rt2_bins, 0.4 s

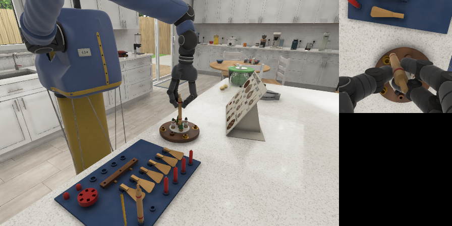R 772 66 214, -6 -5 -100, -96 -25 7, 2, tips 0 -14 176, 15 16 178, -15 5 176. Base. Camera 1274 -556 530, -62 67 -42, 73 68 0

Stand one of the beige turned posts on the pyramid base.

0 92 195 130 128 128 128 255 128 128 128 128 127 128 128 128 128 128 128 128
